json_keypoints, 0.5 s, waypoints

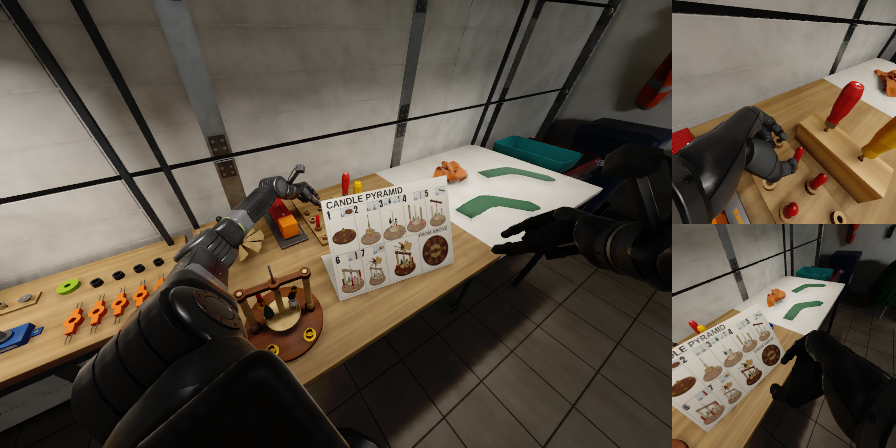R 462 48 334, 0 64 -77, 100 -1 0, 21, tips 15 21 124, 15 72 126, 6 44 75, -10 40 66, -21 39 59. L 548 641 104, 54 -42 -73, -61 -79 0, 19, tips 15 -23 124, 15 -71 126, 6 -43 74, -10 -41 66, -21 -39 59. Base. Head 44 39. Camera 59 63 604, 55 54 -64, 70 -72 -1
{"right": {"points": [461.4, -29.2, 426.0, 441.1, 47.9, 333.9, 482.5, 47.6, 333.9], "thumb": [15.0, 21.1, 124.2], "index": [15.5, 71.5, 125.7], "middle": [6.3, 43.5, 74.6], "ring": [-9.7, 40.1, 66.5], "little": [-21.4, 39.2, 59.2]}, "left": {"points": [483.1, 691.2, 191.8, 535.8, 625.6, 104.1, 559.6, 656.3, 103.9], "thumb": [15.3, -23.2, 124.4], "index": [15.4, -70.9, 125.5], "middle": [6.4, -43.2, 74.0], "ring": [-9.9, -40.6, 65.9], "little": [-21.0, -39.4, 59.4]}, "base": [0.0, 0.0, 0.000], "head": [0.769, 0.680]}

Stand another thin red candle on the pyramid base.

{"right": {"points": [461.4, -29.4, 426.0, 440.9, 47.7, 333.9, 482.8, 47.4, 333.9], "thumb": [14.9, 21.2, 124.2], "index": [15.3, 71.7, 125.7], "middle": [6.3, 43.8, 74.4], "ring": [-9.5, 40.3, 66.1], "little": [-21.2, 39.2, 59.1]}, "left": {"points": [499.1, 678.6, 170.5, 552.7, 614.0, 82.9, 574.7, 642.5, 82.7], "thumb": [15.3, -26.2, 124.4], "index": [15.4, -67.9, 125.5], "middle": [6.4, -43.3, 74.2], "ring": [-9.9, -40.6, 65.4], "little": [-20.7, -39.4, 59.5]}, "base": [0.1, 0.0, 0.000]}
